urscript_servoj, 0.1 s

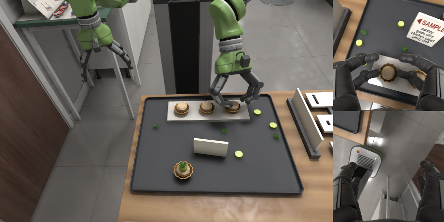R joints 4 -43 90 71 106 164 167, 401 -216 987, 0 0 -100, 42 -91 0, 126, tips 18 -74 147, 18 74 147, -18 74 147, -18 -74 147. L joints -10 -39 63 88 136 96 -94, 503 185 936, 54 16 -83, 28 -96 0, 35, tips 18 25 130, 18 -25 131, -18 -25 130, -18 25 130. Torso joints 751. Base. Camera 961 86 1413, -66 -15 -73, -12 99 -10
servoj([0.0611, -0.7465, 1.5679, 1.2440, 1.8426, 2.8684, 2.9129]) # right
rq_move(0) # right
set_thumb([0.018, -0.074, 0.147]) # right
set_index([0.018, 0.074, 0.147]) # right
set_middle([-0.018, 0.074, 0.147]) # right
set_ring([-0.018, -0.074, 0.147]) # right
servoj([-0.1823, -0.6887, 1.0960, 1.5324, 2.3733, 1.6730, -1.6329]) # left
rq_move(185) # left
set_thumb([0.018, 0.025, 0.130]) # left
set_index([0.018, -0.025, 0.131]) # left
set_middle([-0.018, -0.025, 0.130]) # left
set_ring([-0.018, 0.025, 0.130]) # left
set_torso([0.751])
set_base([0.000, 0.000, 0.0000])

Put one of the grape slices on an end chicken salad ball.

servoj([-0.1828, -0.6902, 1.1074, 1.5335, 2.3654, 1.6901, -1.6432]) # left
rq_move(186) # left
set_base([0.000, 0.000, -0.0001])
